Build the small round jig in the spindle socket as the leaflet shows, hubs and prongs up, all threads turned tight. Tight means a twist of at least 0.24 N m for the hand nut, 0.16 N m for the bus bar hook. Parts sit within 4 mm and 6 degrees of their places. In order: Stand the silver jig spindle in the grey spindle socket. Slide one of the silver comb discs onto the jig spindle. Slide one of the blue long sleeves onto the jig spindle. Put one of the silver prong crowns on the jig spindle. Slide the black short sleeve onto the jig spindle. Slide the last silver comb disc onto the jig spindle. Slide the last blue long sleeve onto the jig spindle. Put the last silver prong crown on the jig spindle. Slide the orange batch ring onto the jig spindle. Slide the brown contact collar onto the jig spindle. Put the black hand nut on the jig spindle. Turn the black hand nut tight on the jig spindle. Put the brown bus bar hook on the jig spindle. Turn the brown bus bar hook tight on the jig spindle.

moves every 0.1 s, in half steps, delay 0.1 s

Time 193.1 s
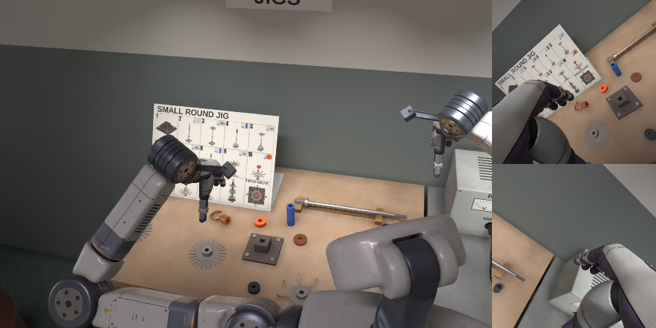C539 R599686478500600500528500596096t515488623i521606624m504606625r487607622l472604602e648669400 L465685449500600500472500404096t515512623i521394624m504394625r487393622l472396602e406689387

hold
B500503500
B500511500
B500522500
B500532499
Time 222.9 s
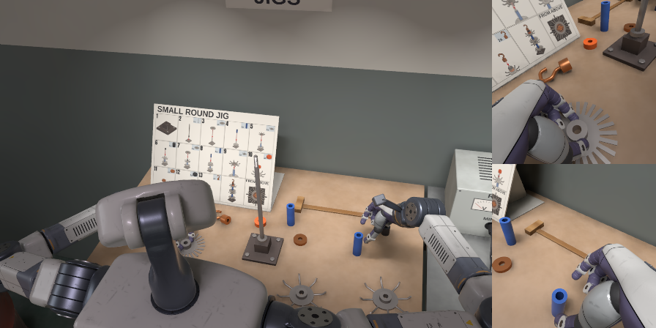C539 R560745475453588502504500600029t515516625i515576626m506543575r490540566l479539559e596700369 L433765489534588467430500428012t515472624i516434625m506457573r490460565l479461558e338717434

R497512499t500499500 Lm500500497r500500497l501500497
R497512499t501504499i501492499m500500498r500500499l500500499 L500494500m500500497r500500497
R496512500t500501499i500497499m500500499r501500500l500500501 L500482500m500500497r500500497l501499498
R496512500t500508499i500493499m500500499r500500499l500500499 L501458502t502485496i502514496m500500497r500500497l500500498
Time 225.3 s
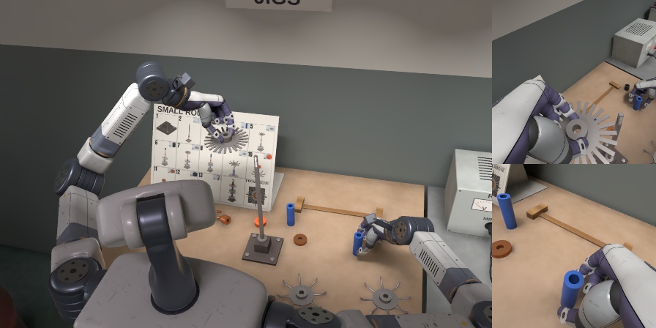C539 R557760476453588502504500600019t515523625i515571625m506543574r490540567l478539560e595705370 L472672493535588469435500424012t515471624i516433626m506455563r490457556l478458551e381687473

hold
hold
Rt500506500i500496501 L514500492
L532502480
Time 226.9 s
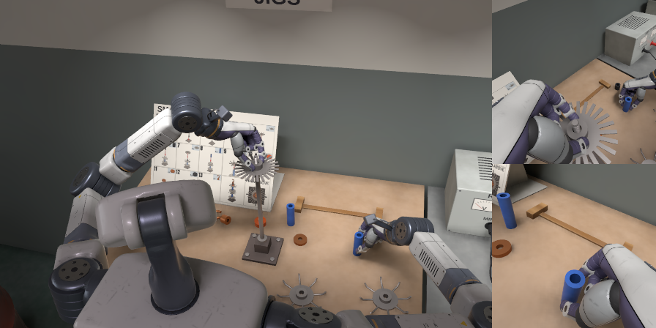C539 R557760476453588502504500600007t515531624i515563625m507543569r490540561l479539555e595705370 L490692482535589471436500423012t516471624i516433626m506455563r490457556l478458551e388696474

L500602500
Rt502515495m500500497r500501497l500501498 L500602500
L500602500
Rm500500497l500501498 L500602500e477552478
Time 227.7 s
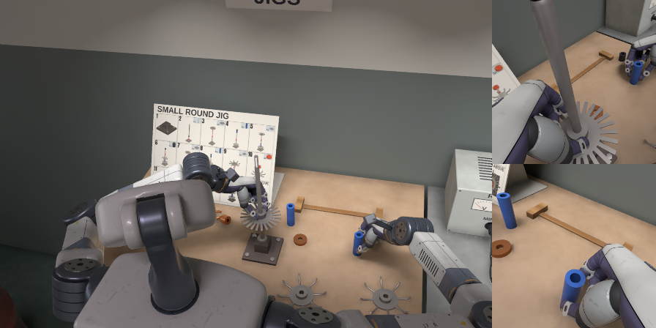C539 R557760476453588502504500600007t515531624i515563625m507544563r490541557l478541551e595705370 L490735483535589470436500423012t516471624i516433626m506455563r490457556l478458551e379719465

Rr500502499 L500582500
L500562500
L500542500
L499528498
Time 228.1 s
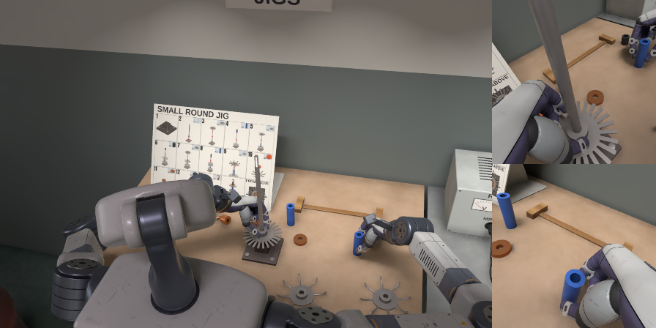C539 R557760476453588502504500600007t515531624i515563625m507545563r490543556l478542551e595705370 L490750483535589470436500423012t516471624i516433626m506455563r490457556l478458551e377726461

L500514500
hold
hold
hold
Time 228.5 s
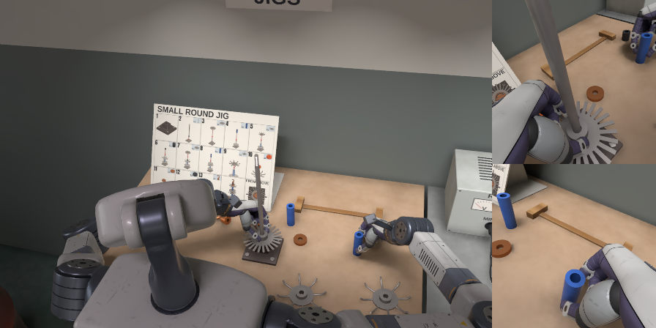C539 R557760476453588502504500600007t515531624i515563625m507545563r490543556l478542551e595705370 L490752483535589471436500423012t516471624i516433626m506455563r490457556l478458551e377726461

R500490500e503488501 Lt500487496i501513496
R500476500 Lt500494499i500506499
R497446499 Lt500501500i500499500
R491422500 L499496498t501503500i501497500
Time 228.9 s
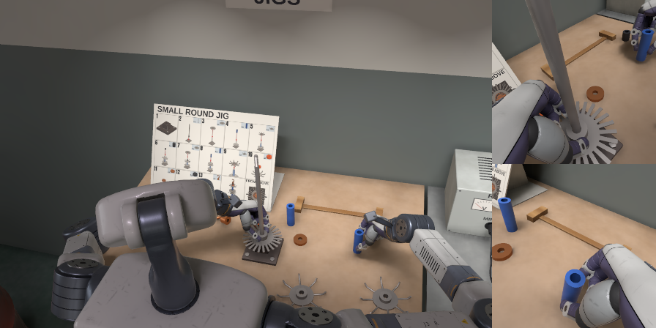C539 R557755476453588502504500600007t515531624i515563625m507545563r490543556l478542551e595702370 L490752483535589471436500423013t515472624i515433626m506455563r490457556l478458551e377726461

R469402505500498500500 L499484498t501504500i501496500
R444394510498496501500 L493468504t500506500i500495500m500501504r500501502l500501501
R431394510498494501500 L466462525t499504500i499497500m500501506r500502506l501502505
R427394512500492500500 L432466546500498500500i499499500m500500506r500501504l500501504
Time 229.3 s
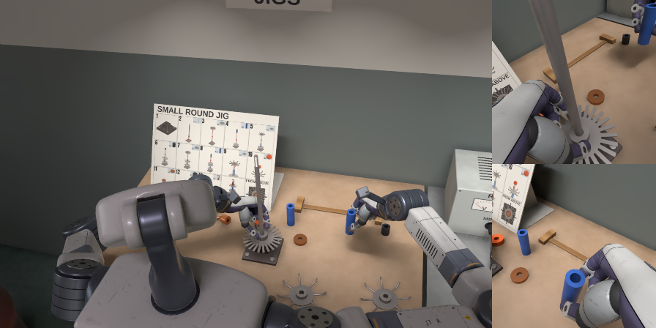C539 R547733477453588501502500600007t515531624i515563625m507545563r490543556l478542551e596698374 L487746484535589471436500423021t516477624i515427626m506456566r490458558l478460552e375724462

R424396511500492500500e493470547 L400484547500494500500i500501500m500500506r500503504l500501503
R424394511500492500500e490464553 L381502537500490500500m500501505r500502504l500500502
R424394511500494500500 L372512528500488500500m500500502
R426396510500494500500 L374514527499488498500m500500502l501500502
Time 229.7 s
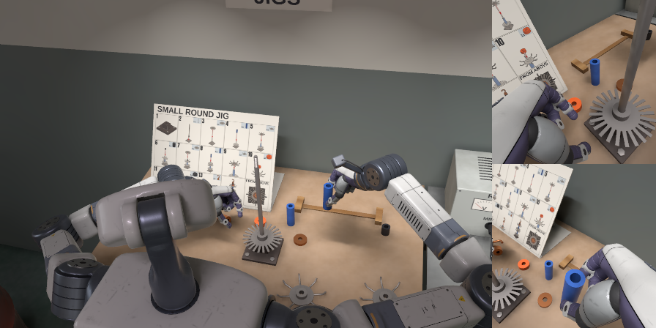C539 R531711479453588498497500600007t515531624i515563625m507545563r490543556l478542551e593691385 L464745493537589473441500419021t515478624i515428626m506456572r490461564l478460556e357718453

R426396510500492500500 L374516527499488498500m500500502r500500502e409458438
R427396512500492500500 L372516528500488500500r500499501l500500502
R427396512500494500500 L374516527500488500500r500499501l500500502
R426396510498494501500e460442565 L374514527500488500500r500499501
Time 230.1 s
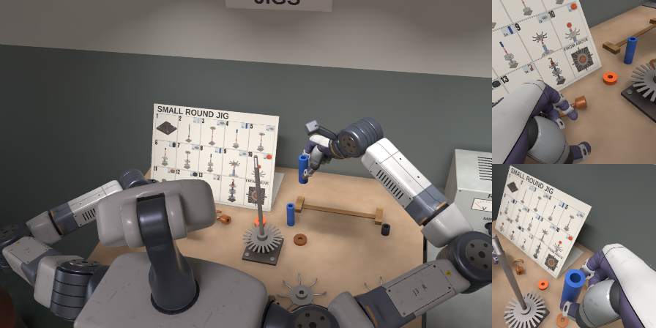C539 R516689482454589496492500600007t515531624i515563625m507545563r490543556l478542551e587682400 L437748499540589477449500414021t515478624i515428626m507456574r490460565l478460558e339709440

R431400510500494500500e458438557 L374514527498488501500
R437410509500494500500e455440552 L374514527498488501500
R452432508 L373516526500488500500
R469456505501498502500 L376514526500488500500
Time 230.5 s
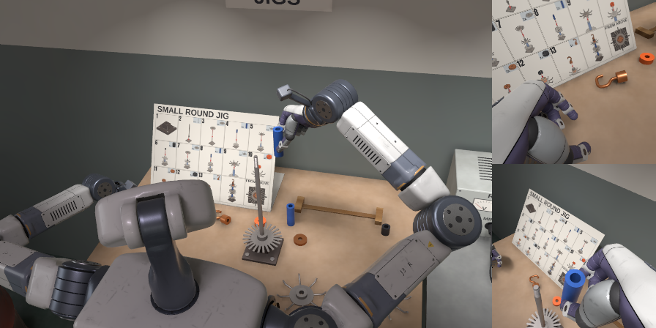C539 R502671483454589494488501599007t515531624i515563625m507545563r490543556l478542551e578670410 L410751505542588480457500410021t515478624i515428626m507456574r490460566l478460559e329698428

R487480500501498502500 L380514526500488500500
R498494501 L392514524500490500500
L416510518500492500500
L447506511500494500500
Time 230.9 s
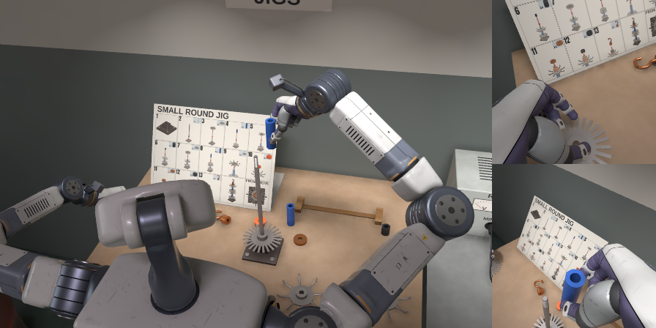C539 R501668484453588494487500599007t515531624i515563625m507545563r490543556l478542551e577669412 L388754510544588483464500407021t515478624i515428626m507456574r490460566l478460559e326692423

L475504504
hold
hold
hold
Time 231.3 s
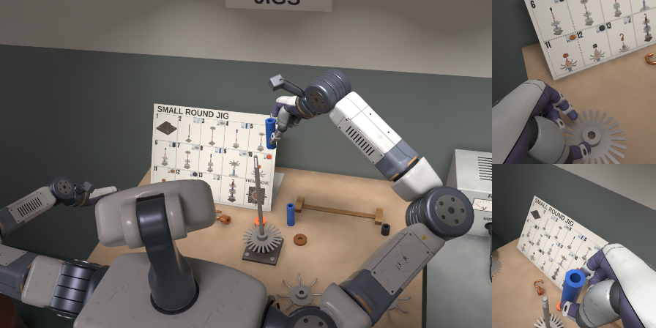C539 R501668484453588494487500599007t515531624i515563625m507545563r490543556l478542551e577669412 L385754510544588483465500406021t515478624i515428626m507456574r490460566l478460559e326691422

hold
R485502497
R468504495502500499500
R452506492504500498500
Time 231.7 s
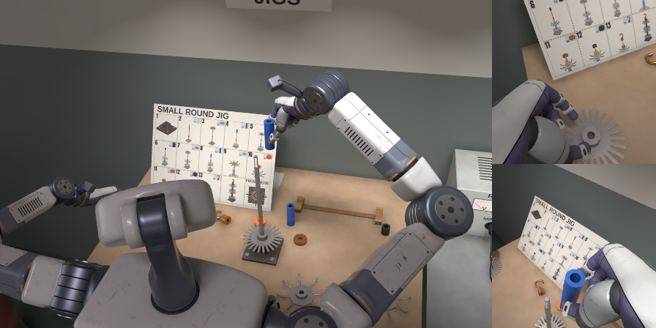C539 R498669483454588494487500599007t515531624i515563625m507545563r490543556l478542551e576669413 L385754510544588483465500406021t515478624i515428626m507456574r490460566l479460559e326691422

R450510491
R467520493502500499500
R487526498
R500528500
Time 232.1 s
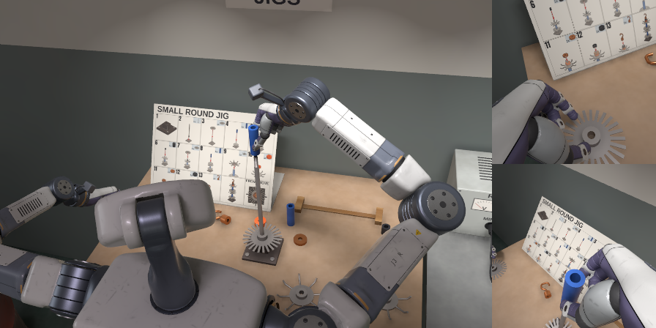C539 R490672482454589496487498599007t515531624i515563625m507545563r490543556l478542551e575669415 L385754510544588483465500406021t515478624i515428626m507456574r490460566l479460559e326691422

R502530499
R500546500
R498564501
R501584502e515538490
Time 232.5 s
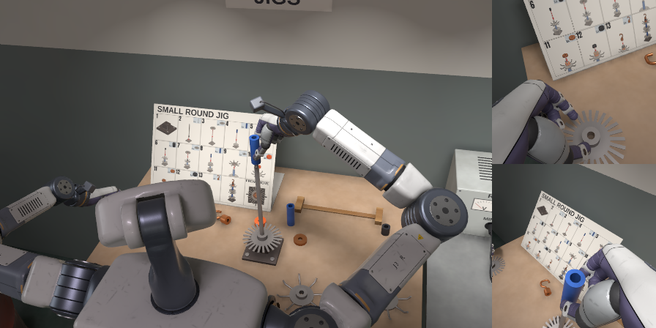C539 R490682482454589496487498599007t515531624i515563625m507545563r490543556l478542551e576675414 L385754510544588483465500406021t515478624i515428626m507456574r490460566l479460559e326691422

R503594501e516540487
R502598499e514546488
R502598499e512548489
R500598500e511550487
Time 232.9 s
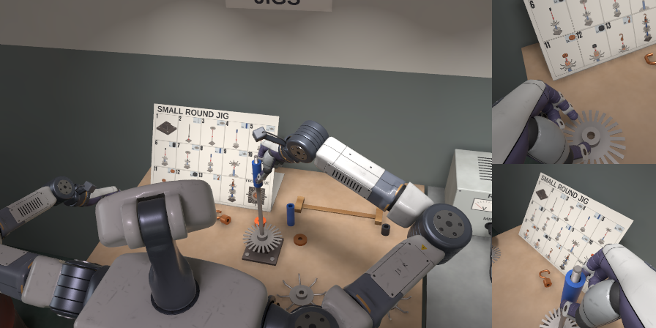C539 R491702482454589495487498599007t515531624i515563625m507545563r490543556l478542551e580684411 L385754510544588483465500406021t515478624i515428626m507456574r490460566l479460559e326691422

R500598500e506546490
R500600500
R501596502
R502598499
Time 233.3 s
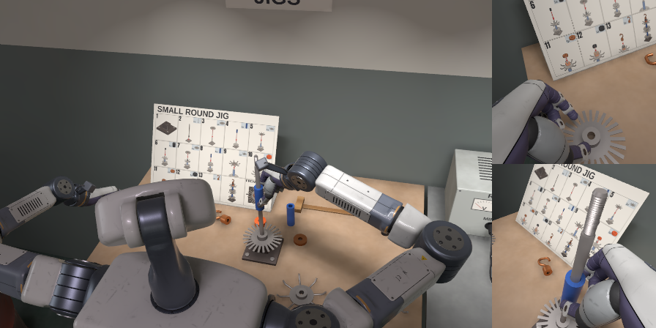C539 R491723482454589495487498599007t515531624i515563625m507545563r490543556l478542551e581695409 L385754510544588483465500406021t515478624i515428626m507456574r490460566l479460559e326691422

R500594500
R500580500
R500558500e498520496
R502538499e499510498
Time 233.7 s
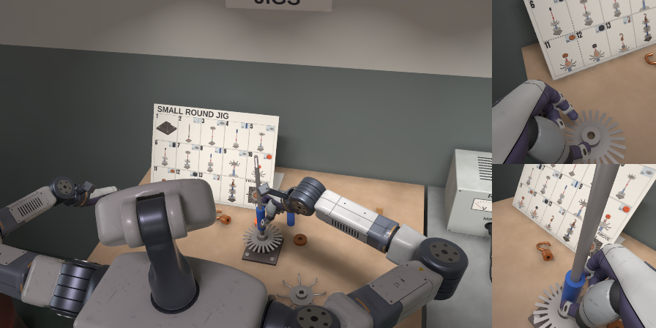C539 R491740482454589495487498599007t515531624i515563625m507545563r490543556l478542551e581703407 L385754510544588483465500406021t515478624i515428626m507456574r490460566l479460559e326691422

R502524499
R500514500
hold
hold
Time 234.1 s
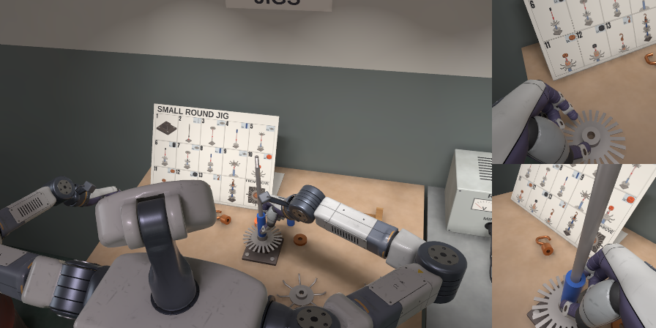C539 R491743482454589496487498599007t515531624i515563625m507545563r490543556l478542551e581704407 L385754510544588483465500406021t515478624i515428626m507456574r490460566l479460559e326691422

hold
Rt500507498i501492498
Rt501500500i500499500
Rt500498500i500502500
R500496500t500496500i500504500
R500482500t500492500i500508500m500500502r500499502l500499501
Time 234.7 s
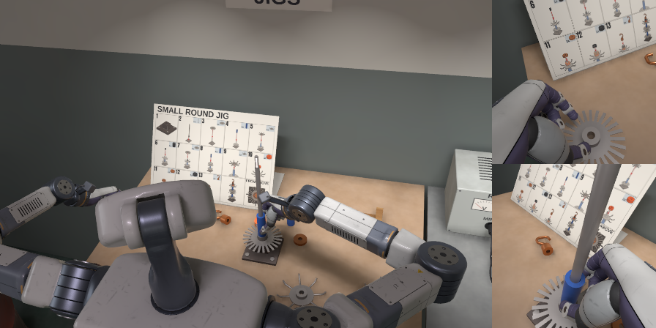C539 R491743482454589496487498599011t515529624i515565626m507545563r490543556l478542551e581704407 L385754510544588483465500406021t515478624i515428626m507456574r490460566l479460559e326691422

R509468500t500493500i500508500m500499506r500497503l501497503
R545462499i500504500r500498506l501498505
R583468494500502500500m499500506r500499504
R606490470500506500500m499500506l500500502
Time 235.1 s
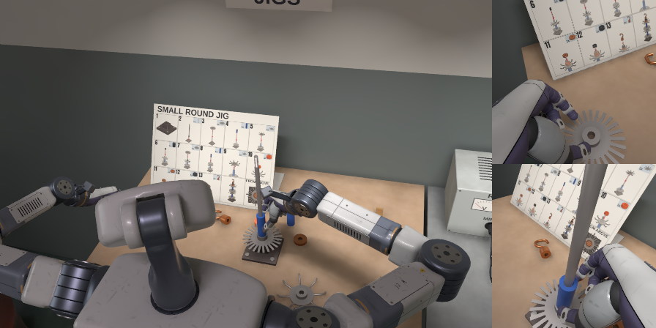C539 R497737482454589496487498599021t515522624i515572626m507544568r490540560l479539555e585700401 L385755510544588483465500406021t515478624i515428626m507456574r490460566l479460559e326691422

R608514444500508500500r500500502l500500502
R610526429498510501500m500500502e547488381
R609528428498512501500m500500502r500500502e538484377
R606530427498512501500m500500501r500500502l500500502e528482376
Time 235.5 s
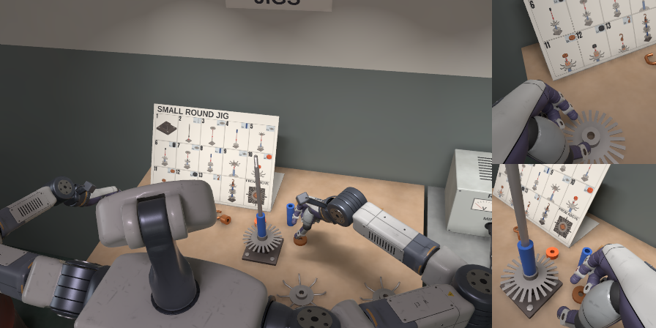C539 R520739471454589499494499600021t515522624i515572626m506543573r490541563l478539557e595698377 L385754510544588483465500406021t515478624i515428626m507456574r490460566l479460559e326691422

R606530427498510501500r500500502e519476379
R609528428497510499500r500500502
R607528429497510499500l501500501
R607530429500512500500
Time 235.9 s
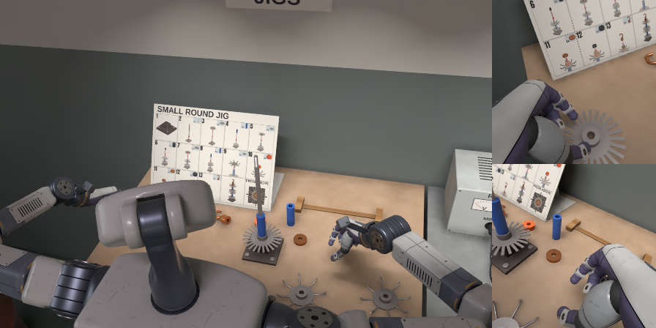C539 R543746455454589501502500600021t515522624i515572626m506543574r490540565l478539559e597692352 L385754510544588483465500406021t515478624i515428626m507456574r490460566l479460559e326691422

R607528429500512500500
R603526430498510501500
R596526437498508501500
R570520453500506500500
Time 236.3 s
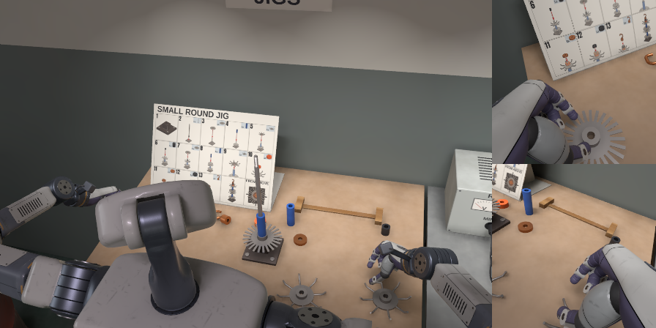C539 R565751441453588505510500599021t515522624i515572626m506543574r490541566l479539560e594685334 L385754510544588484465500406021t515478624i515428626m507456574r490460566l479460559e326691422

R546512471499504498500
R522506486499502498500
hold
hold
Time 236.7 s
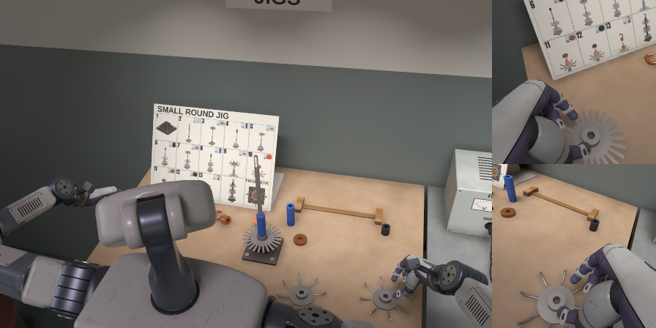C539 R573754435454589506513500599021t515522624i515572626m506543574r490541566l479539560e593684331 L385754510544588483465500406021t515478624i515428626m507456574r490460566l479460559e326691422

hold
R489512501
R480524504
R475536504499500503500
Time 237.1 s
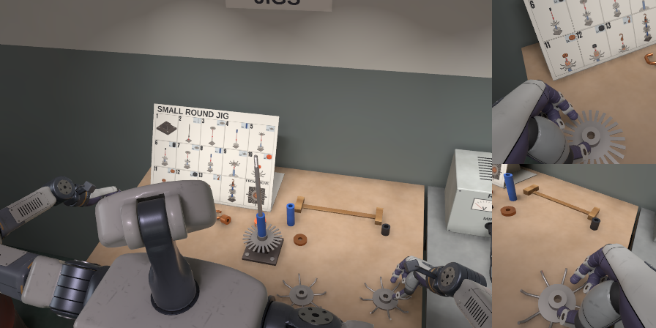C539 R571756435454589506513500599021t515522624i515572626m506543574r490541566l479539560e593684332 L385754510544588483465500406021t515478624i515428626m507456574r490460566l479460559e326691422

R480540504
R488538504
R494528501
R497516499
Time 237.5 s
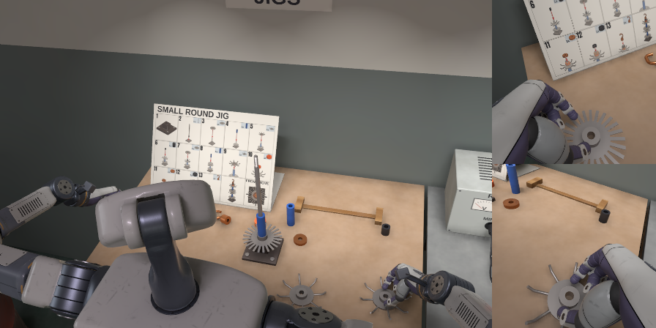C539 R568764436453588506513500599021t515522624i515572626m506543574r490541566l479539560e594686335 L385754510544588483465500406021t515478624i515428626m507456574r490460566l479460559e326691422

hold
hold
R500502500t500505500i500494500
R498500501500498500500
Ri500494500
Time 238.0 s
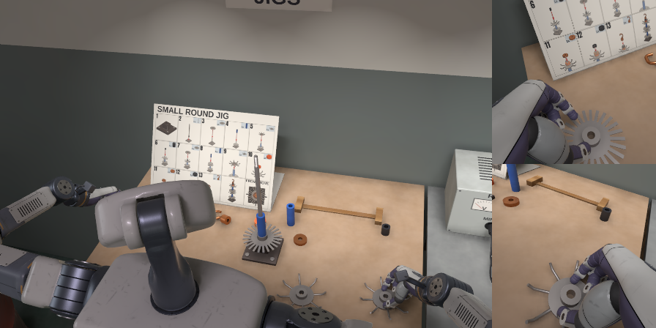C539 R568764436453588506513500599018t516524624i515570626m506543574r490541566l479539560e594687335 L385754510544588483465500406021t515478624i515428626m507456574r490460566l478460559e326691422

R500500500500500500500t500504500i500493499
Rt500502500i500496499
Rt500507498i501492498m500500499r500500499l500500499
Rt501513496i502487496m500500497r500500497l500500497
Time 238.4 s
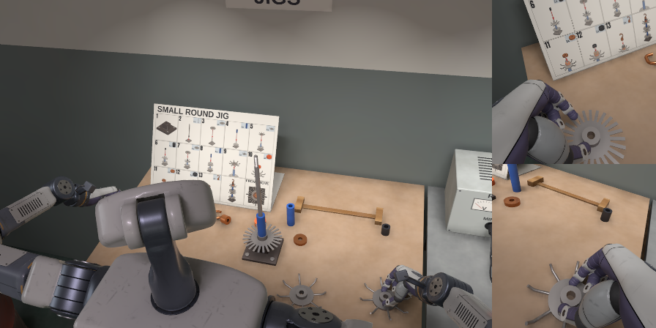C539 R568764436453588506513500599014t516525625i515566626m506543574r490541566l479539560e594687335 L385754510544588483465500406021t515478624i515428626m507456574r490460566l479460559e326691422

Rt500510497i501490497l501500497
Rt500505499i500495499m500500497r500500497
R500498500m500500497r500500497l501501497
R500490500m500500497
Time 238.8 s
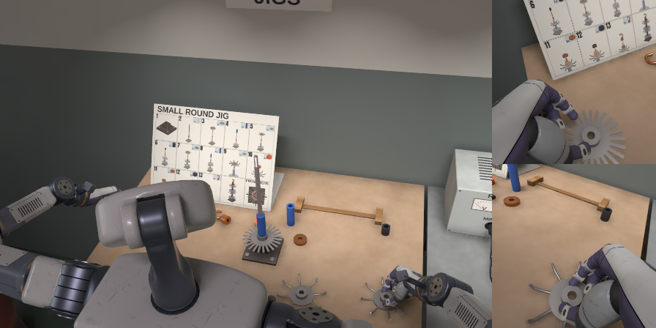C539 R568764436453588506513500599013t515527624i515565625m506543570r490540562l479539556e594687335 L385754510544588483465500406021t515478624i515428626m507456574r490460566l479460559e326691422

R500476500t501507499i501493498m500500497r500500497l500500498
R497448504m500500497l500501498
R490424507t500506499i501493498m500500497r500501498
R470410525500492500500t499504499i500495499r500501498
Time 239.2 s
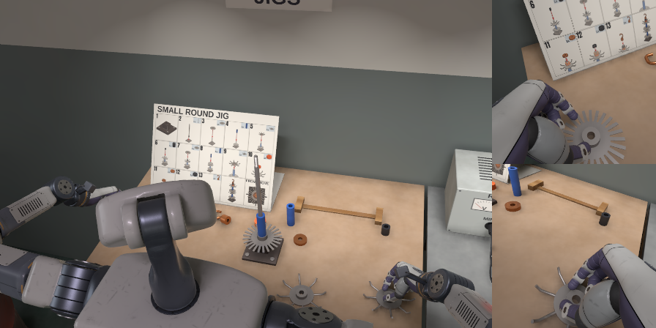C539 R568757436453588506513500599004t516532623i516559624m506543566r490540559l479540553e594684333 L385754510544588483465500406021t515478624i515428626m507456574r490460566l479460559e326691422

R454408541500486500500t499499501i499502502m500500508r500500507l500499507
R463440533500488500500t499499501i499502502m500500509
R487478514t500500502i500501502
Rt500503501i500496501
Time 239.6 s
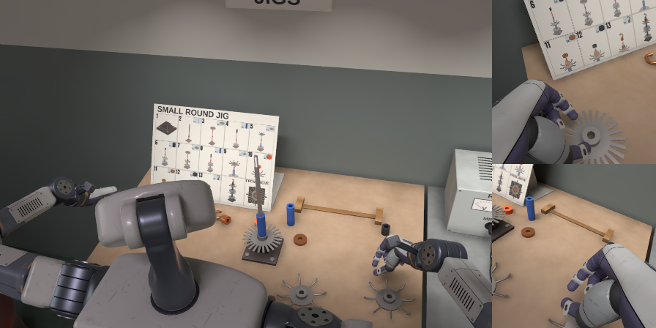C539 R561742442453588503506500600004t515533624i516560625m506543573r491540565l479539559e595686336 L385755510544588483465500406021t515478624i515428626m507456574r490460566l478460559e326691422

Rt500504500i501495500
Rt500506500i501493500
Rt500501500i501496500
R509508495500502500500t500486500i499516499
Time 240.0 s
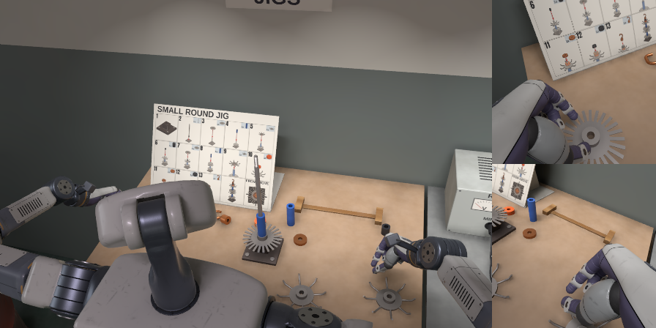C539 R561742442453588503506500600000t515538624i516554626m506543574r490541566l479539560e595686336 L385754510544588483465500406021t515478624i515428626m507456574r490460566l478460559e326691422

R521518489500504500500t500484500i498521500
R542536477500508500500i499516499
R563554468500512500500i499506499
R563554468500512500500
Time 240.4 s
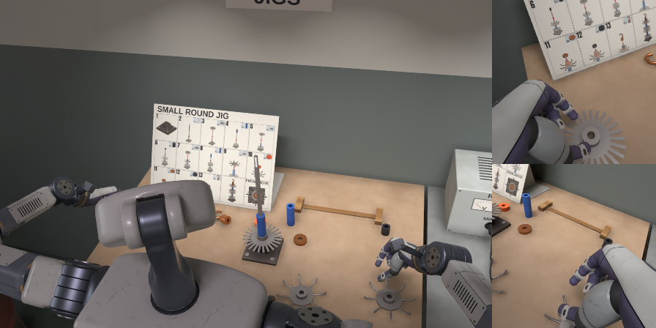C539 R567747439453588505510500600020t515523625i515572626m506543574r490541566l479539560e594684333 L385754510544588483465500406021t515478624i515428626m507456574r490460566l479460559e326691422

R546540475500508500500
R523522488
R509508495499502498500
hold
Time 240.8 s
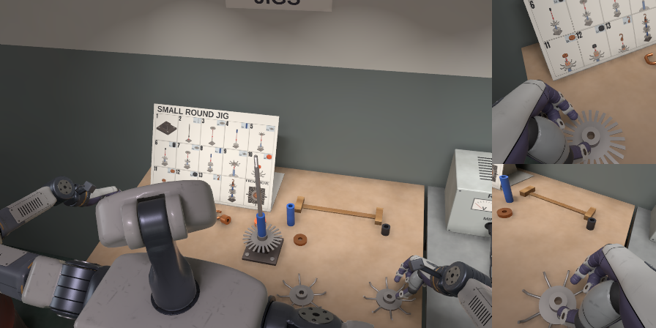C539 R575754435453588507515500599021t515522625i515571625m506543574r490541566l479539560e593683331 L385754510544588483465500406021t515478624i515428626m507456574r490460566l478460559e326691422

hold
R490512503
R481524503
R477534503501500502500
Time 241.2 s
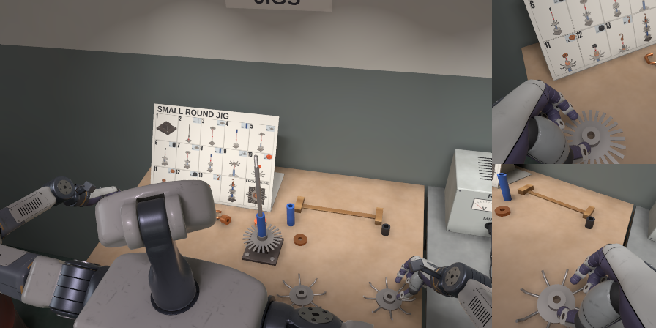C539 R574756435454588507515500599021t515522625i515571625m506543574r490541566l479539560e593684332 L385754510544588483465500406021t515478624i515428626m507456574r490460566l479460559e326691422

R480538502
R488534502
R494528501
R498516501
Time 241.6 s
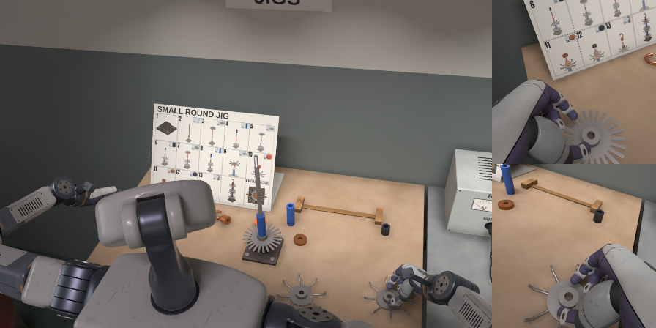C539 R571763436453588507515500599021t515522625i515571625m506543574r490541566l479539560e594686335 L385754510544588483465500406021t515478624i515428626m507456574r490460566l479460559e326691422

R500506500
hold
hold
Rt498500500
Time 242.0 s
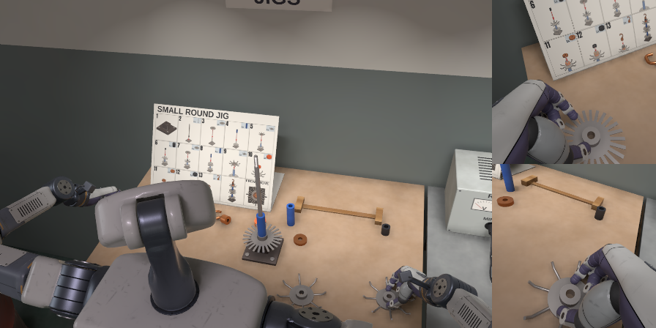C539 R570764436453588507515500599020t516522624i515571625m506543574r490541566l479539560e594686335 L385754510544588483465500406021t515478624i515428626m507456574r490460566l479460559e326691422

R500502500t498505500i500496500
R500500500500498500500t499505500
Rt499505500i500496500
R499500503500500500500t499505500i500501500
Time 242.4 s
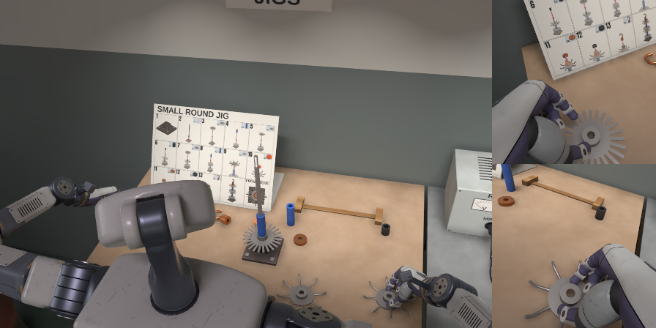C539 R570764436453588507514500599015t516526625i515569625m506543574r490541566l479539560e594686335 L385754510544588483465500406021t515478624i515428626m507456574r490460566l479460559e326691422

Rt499505500i500501500
R500500500t499502500i500498500
Rt500505498i501490498m500500499r500500499l500500499
Rt501510497i502485497m500500497r500500497l500500497
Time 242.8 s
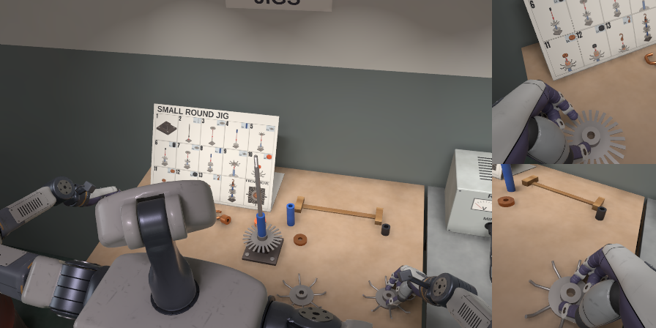C539 R570764436453588507515500599013t516528625i515570626m506543574r490541566l479539560e594686335 L385754510544588483465500406021t515478624i515428626m507456574r490460566l478460559e326691422

Rt501511497l501500497
Rt500507498i501493498m500500497r499500497
R500496500t500505499i500495499m500500497r499500497l501500498
R500486500m500500497l500500498
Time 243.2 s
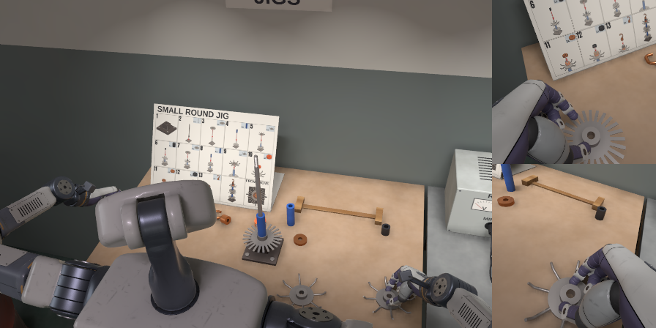C539 R570764436453588507515500599013t515528624i515568625m506543570r490541562l479539557e594686335 L385754510544588483465500406021t515478624i515428626m507456574r490460566l479460559e326691422

R498464501m500500497r500500497l500500498
R496436505t501506499m500500497l500500498
R483414514500496500500
R462406534500488500500t501507498i501493498m500501498r500501498l500501498
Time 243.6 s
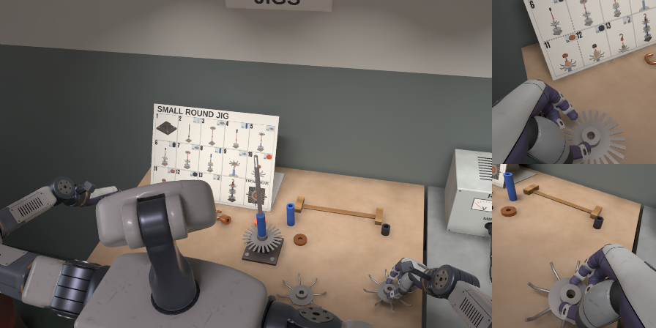C539 R569752437453588507514500599013t515528624i515568625m507543566r490540559l479540554e593684332 L385754510544588483465500406021t515478624i515428626m507456574r490460566l479460559e326691422

R442404552500480500500t501509498i501491498m500501498
R433406561500478500500t502510497i502490497m500501498r500501498l500501498
R433408561500478500500t502512497i502489497m500501498r500501498
R430408560500478500500t502513497i502487497l500501499
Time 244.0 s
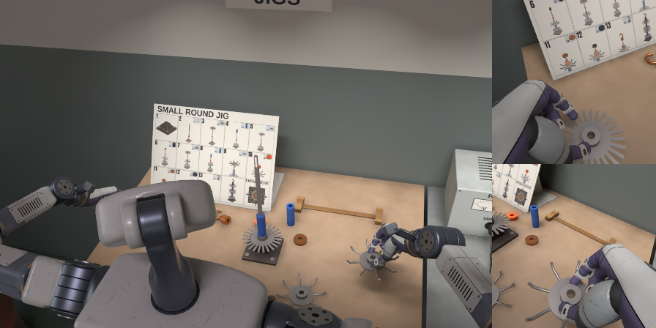C539 R556732448453588500499500600013t516528624i515568625m507545564r490542557l478541552e596689344 L385754510544588483465500406021t515478624i515428626m507456574r490460566l478460559e326691422

R430408560501478502500r500501499l500501499e510516599
R430408560501478502500r500501499
R430408560500478500500t501513496
R430408560500478500500
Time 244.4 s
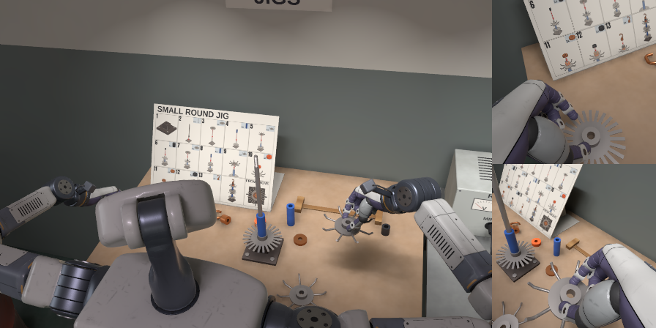C539 R541713461454588492483500599013t516528624i515568625m506545563r490543556l478542551e597691366 L385754510544588483465500406021t515478624i515428626m507456574r490460566l479460559e326691422

R433410561500480500500
R430410560500480500500e471472618
R430408560500478500500e461462617 Le499500498
R432408559500478500500e450458613
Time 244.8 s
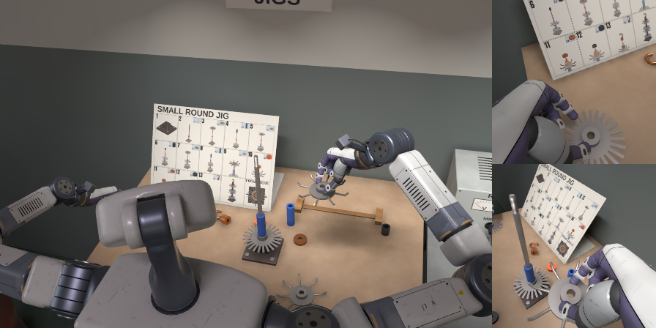C539 R527693473456588484468500595013t516529624i515568625m506545563r490543556l478542551e591686392 L385754510544588483465500406021t515478624i515428626m507456574r490460566l479460559e326691422

R432410559501480502500e444454603
R433414557501480502500
R443428547500482500500
R461448533500488500500
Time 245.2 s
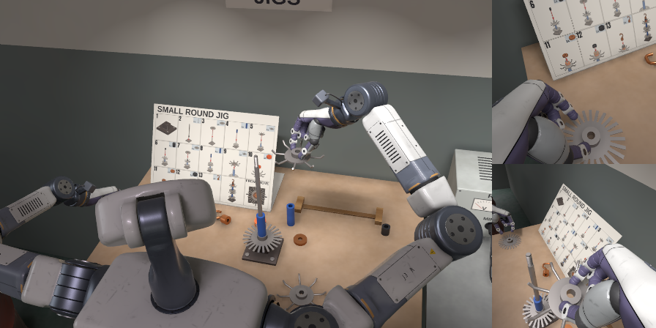C539 R513676485458588478454500589013t516529624i515568625m506545563r490543556l478542551e578676412 L385754510544588483465500406021t515478624i515428626m507456574r490460566l479460559e326691422

R478470519500494500500
hold
R500498500503500501500
Rt502512497
